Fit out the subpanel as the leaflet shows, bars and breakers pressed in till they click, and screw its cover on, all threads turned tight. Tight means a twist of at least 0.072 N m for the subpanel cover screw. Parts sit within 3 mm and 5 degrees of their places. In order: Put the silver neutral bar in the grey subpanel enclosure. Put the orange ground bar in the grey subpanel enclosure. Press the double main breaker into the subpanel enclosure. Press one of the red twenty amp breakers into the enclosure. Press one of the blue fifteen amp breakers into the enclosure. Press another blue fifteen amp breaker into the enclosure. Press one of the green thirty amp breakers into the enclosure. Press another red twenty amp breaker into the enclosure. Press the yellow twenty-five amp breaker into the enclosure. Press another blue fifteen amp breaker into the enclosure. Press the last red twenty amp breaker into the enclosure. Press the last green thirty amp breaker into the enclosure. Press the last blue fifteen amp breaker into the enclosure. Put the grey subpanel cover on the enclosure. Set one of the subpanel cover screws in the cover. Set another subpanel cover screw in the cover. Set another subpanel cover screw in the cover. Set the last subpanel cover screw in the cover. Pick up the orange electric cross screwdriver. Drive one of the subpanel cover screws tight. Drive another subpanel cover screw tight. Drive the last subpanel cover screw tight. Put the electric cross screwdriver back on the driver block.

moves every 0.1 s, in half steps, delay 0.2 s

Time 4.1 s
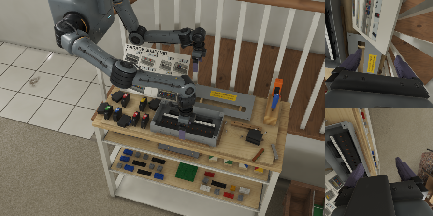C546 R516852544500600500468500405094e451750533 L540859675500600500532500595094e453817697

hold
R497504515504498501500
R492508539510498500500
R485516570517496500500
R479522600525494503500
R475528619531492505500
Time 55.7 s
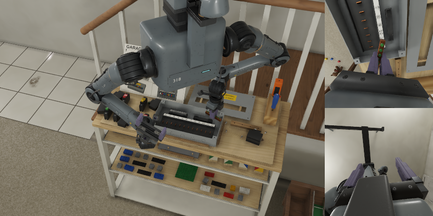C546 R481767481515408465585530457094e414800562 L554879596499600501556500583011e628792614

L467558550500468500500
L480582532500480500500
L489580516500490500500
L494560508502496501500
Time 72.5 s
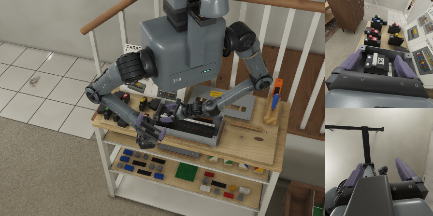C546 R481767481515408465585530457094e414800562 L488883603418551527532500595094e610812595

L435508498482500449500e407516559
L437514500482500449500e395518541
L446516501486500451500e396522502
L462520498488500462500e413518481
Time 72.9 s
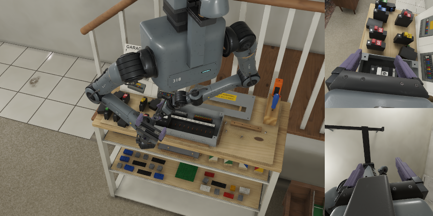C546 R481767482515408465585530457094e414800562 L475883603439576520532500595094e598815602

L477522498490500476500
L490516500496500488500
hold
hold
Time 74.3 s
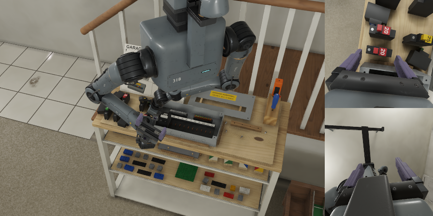C546 R481767481515408465585530457094e414800562 L464897604460591513532500595094e572819600

L493516503
hold
L500500500
hold
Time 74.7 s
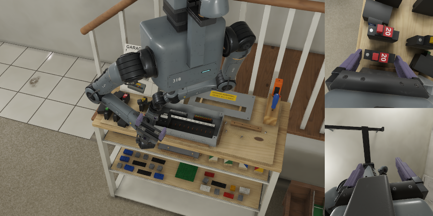C546 R481767481515408465585530457094e414800562 L462901604460591513532500595094e569819599

L500500500500500500460
L500500500500500500460
L500500500500500500460
hold
L500500500500500500460
L500500500500500500490
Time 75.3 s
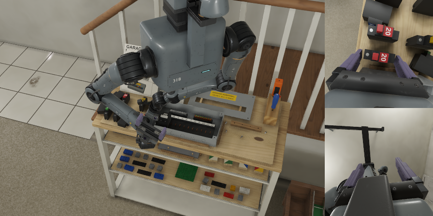C546 R481767481515408465585530457094e414800562 L462901604460591513532500595085e569819599

L500500500500500500490
L500500500500500500490
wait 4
L500476500
L503448500
L507420500e528502498
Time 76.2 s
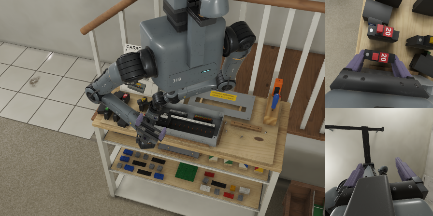C546 R481767481515408465585530457094e414800562 L462900604460591513532500595075e569819599

L514404498e533504491
L531404495e544502489
L551418494e558500484
L582450491
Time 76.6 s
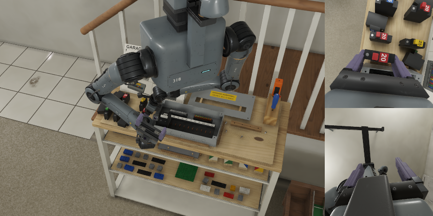C546 R481767481515408465585530457094e414800562 L464885604460591513532500595075e575819599

L602478486
L612492486e609474501
L608502488e604466505
L587520488e581466513
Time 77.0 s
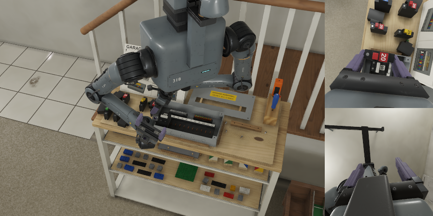C546 R481767481515408465585531457094e414800562 L480872602460591513532500595075e592817598

L562540492
L532562496
L513578499e494500501
L500570500e485508494
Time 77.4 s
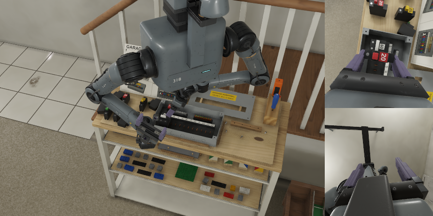C546 R481767481515408465585530457094e414800562 L500878600460591513532500595075e611810601

L498550499e486508495
L499526502
hold
hold
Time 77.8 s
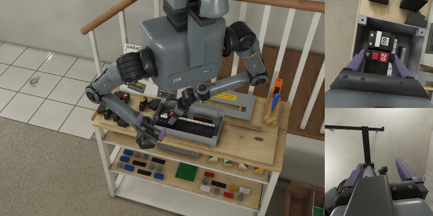C546 R481767481515408465585530457094e414800562 L501892600460591513532500595075e608812600

hold
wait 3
L497510500
L496518502
L494518501
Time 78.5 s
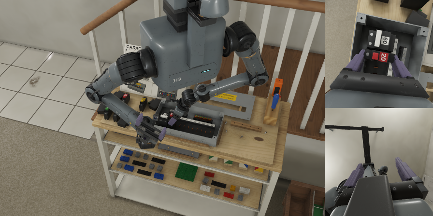C546 R481767481515408465585530457094e414800562 L501892600460591513532500595075e607812600

L497518500
L500520500498500499500
L500520500498500496500
L500520500
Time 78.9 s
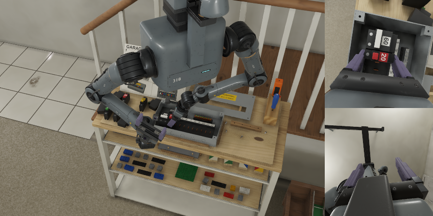C546 R481767481515408465585530457094e414800562 L500897600460590513532500595075e606813600

hold
hold
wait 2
L498516499
L498514499498500499513
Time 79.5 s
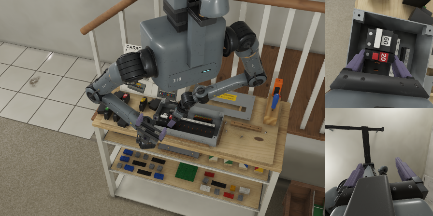C546 R481767481515408465585530457094e414800562 L500897600460591513532500595075e605813600

L497512500
hold
hold
hold
hold
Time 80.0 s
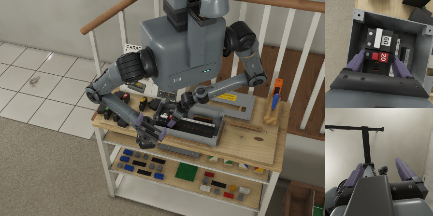C546 R481767481515408465585530457094e414800562 L500897600460590513532500595075e605813600

hold
L503500500
L503496500
L501476498e510496497
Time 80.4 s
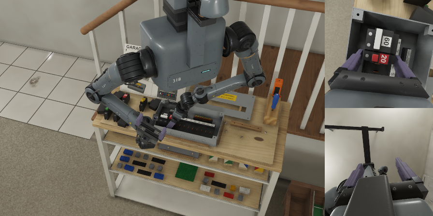C546 R481767481515408465585530457094e414800562 L500898600460591513532501595088e605813600

L501452498e518492498
L501432498e522490503
L500422503502500501500e523490506
L499430502e518492503
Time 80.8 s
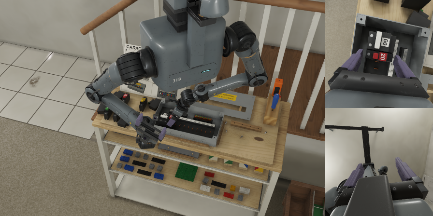C546 R481767481515408465585530457094e414800562 L500889600460591513532501595088e608812600

L500448500
L500472500
hold
hold
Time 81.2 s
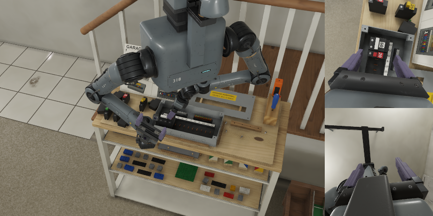C546 R481767481515408465585530457094e414800562 L500877600460590513532500595088e610810601

hold
hold
B495498502
B487494506
B478490510
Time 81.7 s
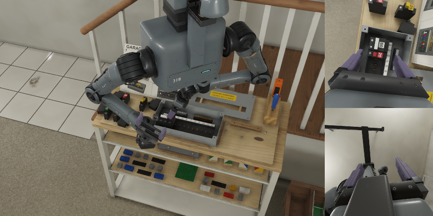C546 R481767482515408465585530457094e413800562 L500877600460591513531500595088e610810601

B470486513
B463482516
B456478520
B450476523
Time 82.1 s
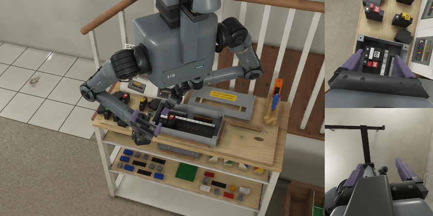C546 R475767488516408465586530460094e407800565 L490877608459591512528500596088e602810610

B446474524
B443472525
B441471527
B440470527
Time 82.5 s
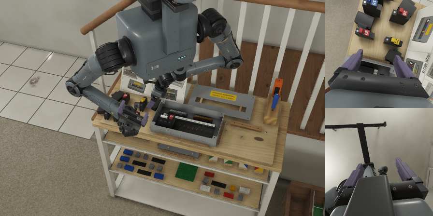C546 R459767504519408467589530467094e383800576 L464877624458591509521500598088e574810637

B440471527
B442472526
B446474524
B451476522
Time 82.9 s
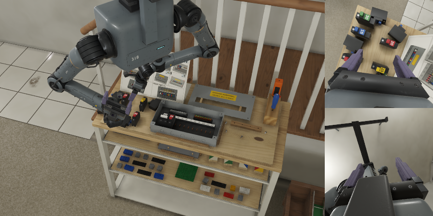C546 R441767519522408469592530475094e360800584 L436877639458591505512500599088e545810661

B457478520
B463482517
B470486513
B478490510
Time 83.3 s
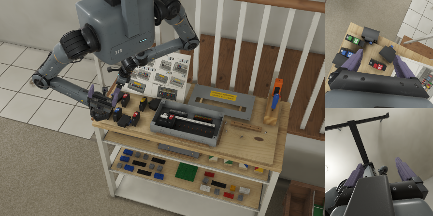C546 R428767528524408470593530480094e345800588 L416877647458591503507500600088e526810674

B487494506
hold
hold
hold
